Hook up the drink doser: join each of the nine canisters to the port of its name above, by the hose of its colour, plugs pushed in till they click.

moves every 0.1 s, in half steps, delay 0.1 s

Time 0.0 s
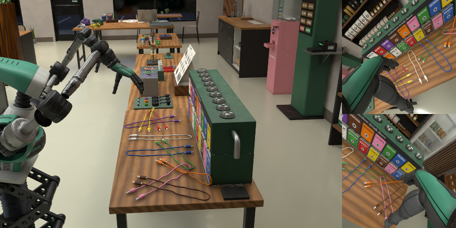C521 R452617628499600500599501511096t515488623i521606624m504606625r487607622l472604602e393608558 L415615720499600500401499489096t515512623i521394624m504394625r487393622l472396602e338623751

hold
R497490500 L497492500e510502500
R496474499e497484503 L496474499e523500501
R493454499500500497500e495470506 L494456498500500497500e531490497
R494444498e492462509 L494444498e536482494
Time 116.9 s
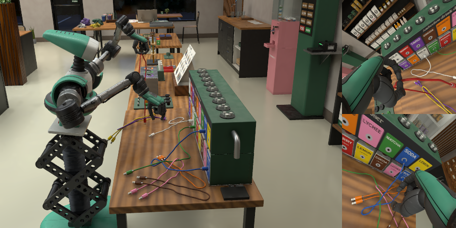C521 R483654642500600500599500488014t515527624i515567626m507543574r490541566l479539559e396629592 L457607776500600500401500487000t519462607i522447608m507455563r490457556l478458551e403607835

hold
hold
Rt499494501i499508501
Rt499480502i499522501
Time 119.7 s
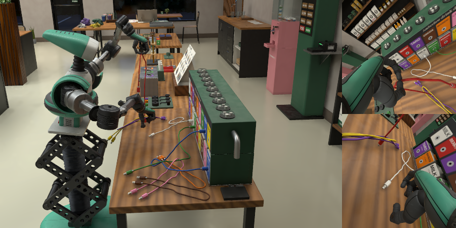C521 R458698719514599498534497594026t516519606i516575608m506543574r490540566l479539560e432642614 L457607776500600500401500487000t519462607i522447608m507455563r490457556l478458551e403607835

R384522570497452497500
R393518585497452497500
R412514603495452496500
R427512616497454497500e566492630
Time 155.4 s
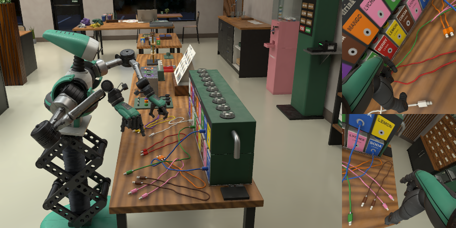C521 R458655603500600500589500455068t516489623i515600625m507543574r490540566l478539560e368652593 L481689726500600500410500544036t515488612i515418613m507457574r490460566l478461559e431618815

hold
L491490508500498500500t501495495i501506495
L475474524500492500500t502489495i502511495
L465460549500486500500t502489496i502511496
Re500502500 L467452577500480500500t502490498i501509499e441480558
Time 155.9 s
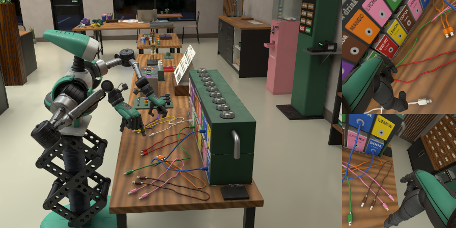C521 R458655603500600500589500455070t515487623i515602625m507543574r490540566l478539560e368652593 L477685731500600499408501540022t516479607i517427608m507457574r490460566l478461559e427617820

L475448599500476500500t500498499e425484565
Re497496500 L485448612502474501500i500503500e413494568
L490450619502474501500e410506565
L494448620502474501500t500498500i500501500e407510558
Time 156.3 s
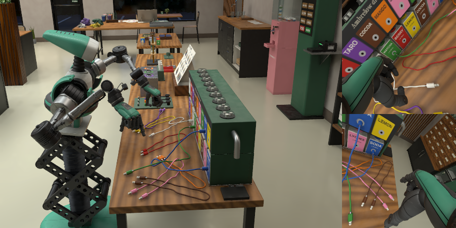C521 R458655603500600500589500455070t515487623i515602625m507543574r490540566l478539560e367652593 L474676749500600499403501525017t517477606i517432608m507457574r490460566l478461559e410615834

L496454621502474501500
L498452621502474501500i500503499m500500499r500500499
L500454622502472501500i500500499m499500500r500499500
L503454622502472501500t501498500r500499500
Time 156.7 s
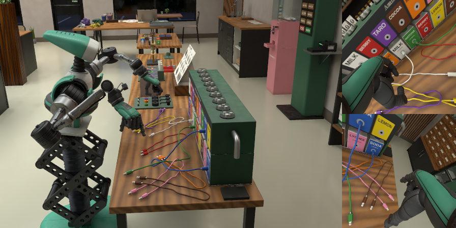C521 R458655603500600500589500455070t515487623i515602625m507543574r490540566l478539560e368652593 L473665776501600499400501505014t517474606i517434607m506457574r490460566l478461559e393621843

L504456620502472501500i500499500m500500501r500500501
L505458616502474501500
L504464605502474501500
L504470589500476500500
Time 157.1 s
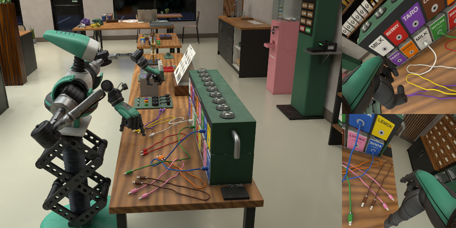C521 R458655603500600500589500455070t515487623i515602625m507543574r490540566l478539560e368652593 L474658797500600500401500488013t518473606i517433607m506457574r490460567l478461559e383626846

L504478561500482500500
L501490530502490501500
hold
hold
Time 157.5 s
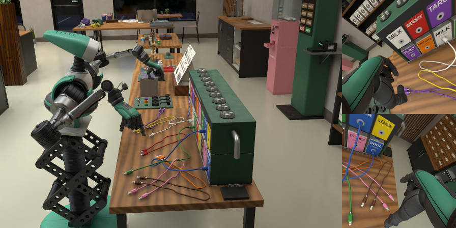C521 R458655603500600500589500455070t515487623i515602625m507543574r490540566l478539560e368652593 L474654807500600500403500478012t518472606i517433607m506457575r490460567l478461559e381627846

hold
hold
B500502507
B500507521
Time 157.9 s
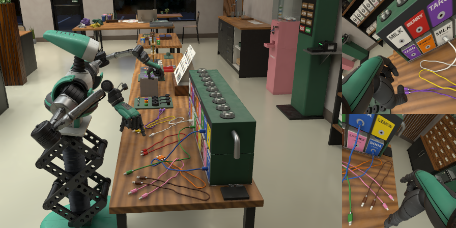C521 R458655603500600500589500455070t515487623i515602625m507543574r490540566l478539560e368652593 L474654807500600500403500478012t518472606i517433607m506457575r490460567l478461559e380627846

B500513538
L501500506498500499500 B500519553
B500523564
B500526572
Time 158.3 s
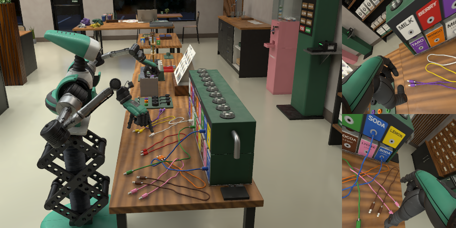C521 R470655620500600500594500465070t515487623i515602625m507543574r490540566l478539560e384652602 L463654824500600500406500467012t518472606i517433607m506457575r490460567l478461559e362627854

L499500502 B500527575
B499526575
B499524569
B500521560
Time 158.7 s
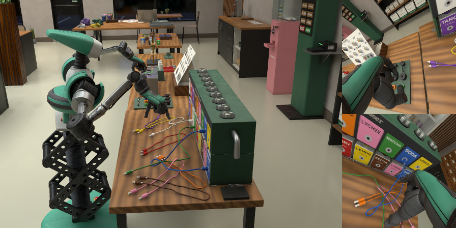C521 R487655656500600500599500486070t515487623i515602625m507543574r490540566l478539560e407652619 L438654854500600500415500448012t518472606i517433607m506457575r490460567l478461559e333627862

B500516546
B500510530
B500505514
hold
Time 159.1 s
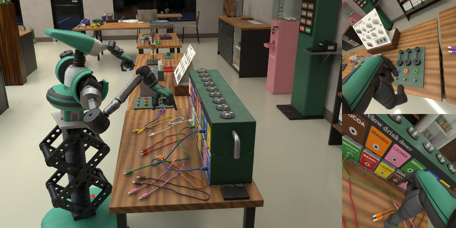C521 R492655677500600500600500497070t515487623i515602625m507543574r490540566l478539560e416652629 L421654868500600500421500438012t518472606i517433607m506457575r490460567l478461559e319627863

hold
L500500500
hold
hold
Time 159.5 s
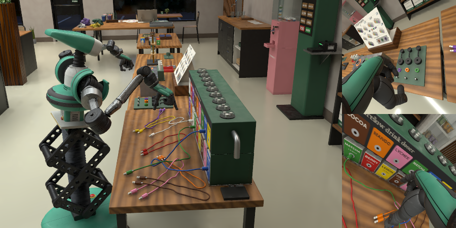C521 R493655677500600500600500497070t515487623i515602625m507543574r490540566l478539560e416652629 L421654868500600500421500438012t518472606i517433607m506457575r490460567l478461559e319627863

hold
hold
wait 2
R512484526503500500500t500507501i500499500
R525472554507500498500t500512501i500493500
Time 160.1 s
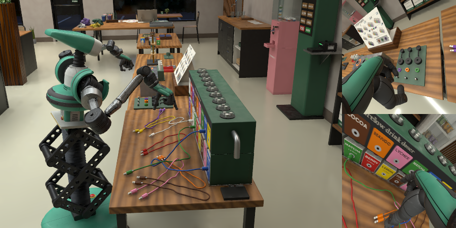C521 R493655677500600500600500497070t515488623i515602625m507543574r490540566l478539560e417651629 L421654868500600500421500438012t518472606i517433607m506457575r490460567l478461559e319627863

R538468589510502498500t500516501i500489500
R541474610511502499500t500514500
R540482627513502500500t500513500i500491499
R535490633514502499500t500513500i500489500
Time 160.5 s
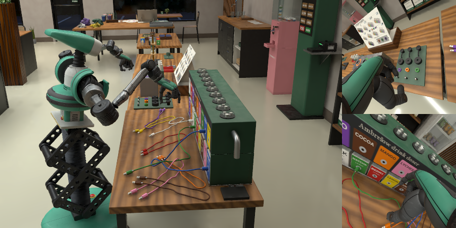C521 R502649699500600508600500496045t515507624i515589625m507543574r490540566l478539560e431636633 L421654868500600500421500438012t518472606i517433607m506457575r490460567l478461559e319627863

R528502638514502496500t500514500i500487500
R523508638514502496500t500512500i500487500e565426559
R516516638514502496500t500509500i500488500e560428565
R510520638515502497500t500508500i500490500
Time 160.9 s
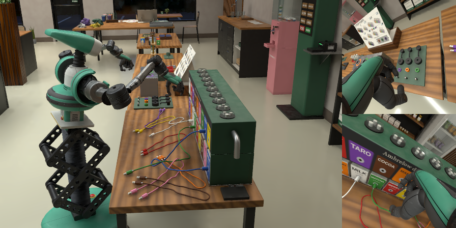C521 R506650723502599515600499494025t515520624i515575625m507543574r490540566l478539560e445620644 L421654868500600500421500438012t518472606i517433607m506457575r490460567l478461559e319627863

R503528638514500499500t500499500i500498500
R499534636513500497500t500506499i500493499m500500499r500500498l501501498
R493540634513502497500t500501500i500498500m500500501r500500501l501500500
R487544632514502496500t500503500r500500501e543474595
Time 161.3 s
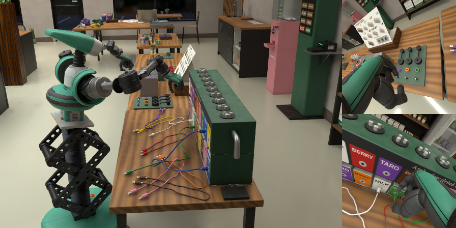C521 R507656751503597523600499493016t515525624i516567625m507543573r490540565l479539559e456611662 L421654868500600500421500438012t518472606i517433607m506457575r490460567l478461559e319627863

R481550630513502497500t500501500i500498500m500500501r500500501l500500501e538480602
R476554629513502497500t501508499i501491498m500500498r500501498l500501499
R472560625513502497500t500501500i500499500m499500500r499500500l500501500
R467562621513500497500t500506499i500495499m500500499r500500499l500500499
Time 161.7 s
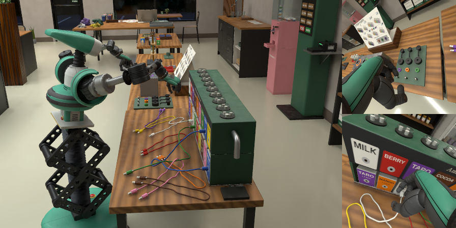C521 R504666777504595531600498491009t516529624i516562624m507543573r490540565l479539559e463609683 L420654868500600500421500438012t518472606i517433607m506457575r490460567l478461559e319627863

R463566617513500497500t499497501i499505501m500500501r500500501l500499501
R460570615513502497500
R456574612513502497500e502534611
R455578608513502497500
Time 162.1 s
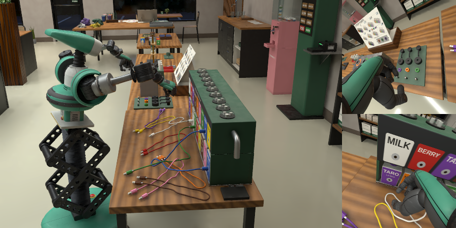C521 R496680801506592538599498490011t515528624i515565625m507543574r490540566l479539560e466615705 L421654868500600500421500438012t518472606i517433607m506457575r490460567l478461559e319627863

R453580601513500497500
R450580591513500497500
R457574574510502498500
R467562556507502498500
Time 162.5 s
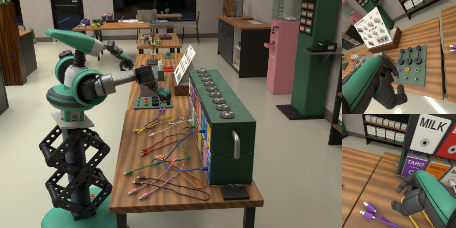C521 R487696821507589544599497490012t515527624i515566625m507543574r490540566l479539560e463626724 L421654868500600500421500438012t518472606i517433607m506457575r490460567l478461559e319627863

R482536532
hold
hold
hold
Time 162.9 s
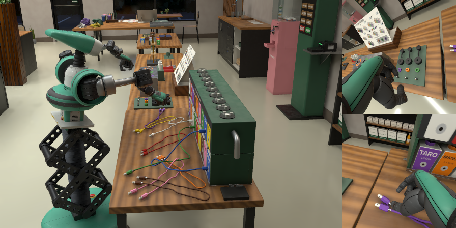C521 R484703827508588546599497489012t515527624i515566625m507543574r490540566l479539560e461629729 L421654868500600500421500438012t518472606i517433607m506457575r490460567l478461559e319627863

R501500498
R497504503t500497500i500503500
R484518516500498500500
R471534528
